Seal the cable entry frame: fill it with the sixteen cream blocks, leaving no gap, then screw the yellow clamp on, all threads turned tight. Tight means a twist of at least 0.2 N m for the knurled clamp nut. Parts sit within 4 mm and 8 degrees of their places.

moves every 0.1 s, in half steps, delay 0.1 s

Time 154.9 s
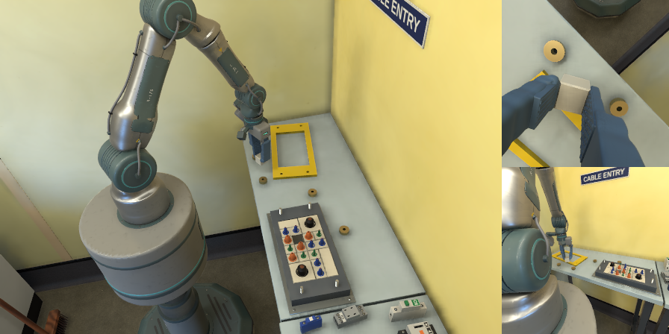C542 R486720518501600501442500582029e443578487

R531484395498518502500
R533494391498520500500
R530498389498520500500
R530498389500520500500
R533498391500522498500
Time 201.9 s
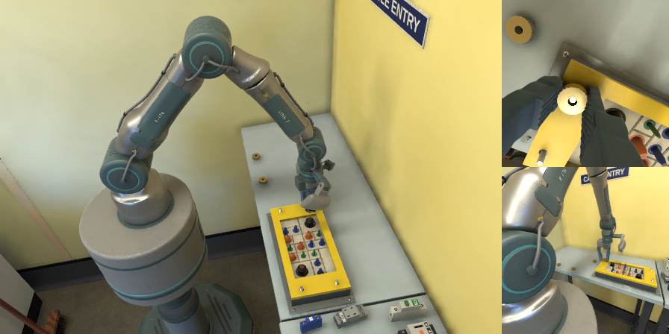C542 R525728458501600500531499405026e467588456

R498496502500498500512
hold
hold
hold
R498496502500498500500
R502496498500484500500
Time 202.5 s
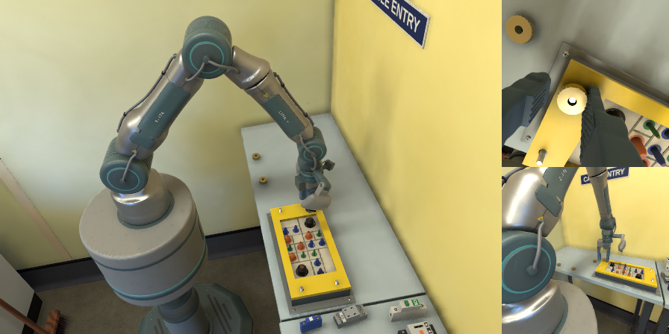C542 R525728458501600500531499405038e467588456

R506496497500462500500
R510496501500428500500
R511498507500398500500
R510498513500382500500
R506496517500380500500
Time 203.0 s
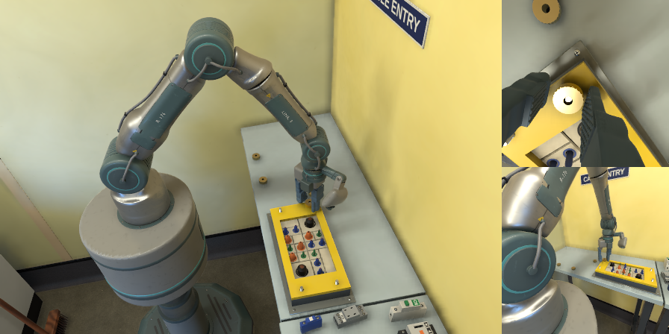C542 R527728459501600500584499446038e468589457

R503496520500380500500
R499498520500380500500
R494498519502380500500
R492496517502380500500
R488496516500380500500
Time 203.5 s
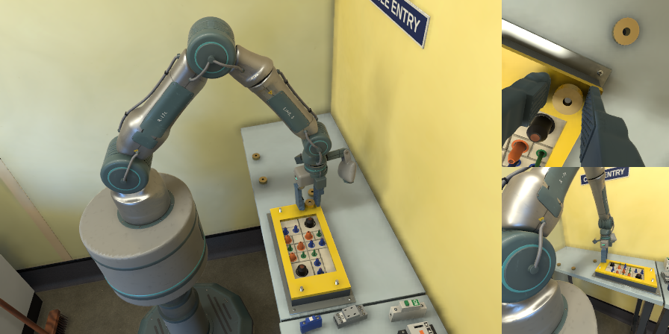C542 R528728464500600500588500547038e468590459

R486498514500380498500
R481498512502380500500
R481496506502380500500
R478496503500380500500
R480498501500388500500
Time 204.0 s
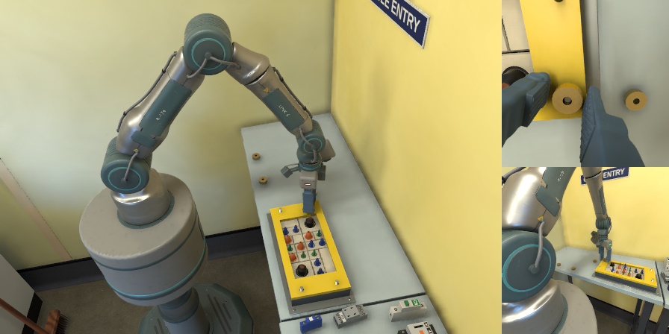C542 R524728466501600500501500600038e466588460

R487498496500428500500
R497498492500470500462
R501498494
R500498498
hold
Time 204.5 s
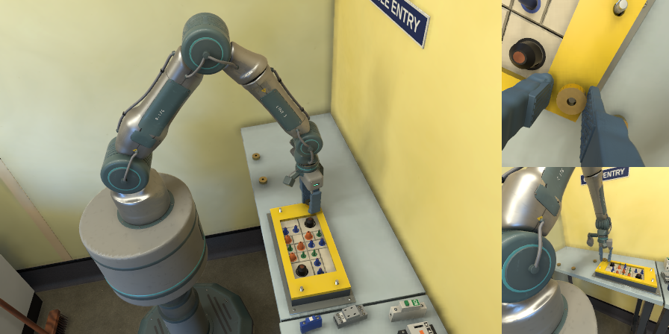C542 R523728465501600500468500595027e466588460

hold
hold
R496498501500504500500
R498498502500520500500
R500498502500540500500
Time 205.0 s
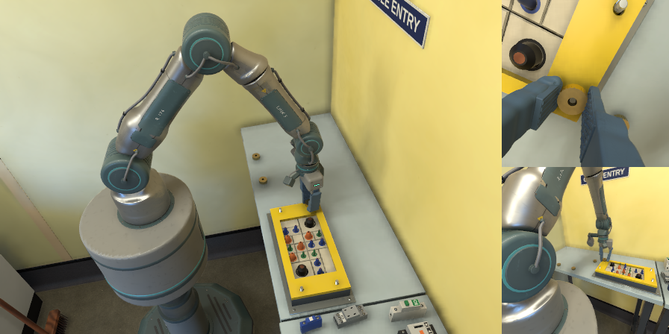C542 R523728465501600500473500596026e466588459

R502498502500550500500
R502498502500548500500
R500498502500530500500
hold
R496498502500502500500
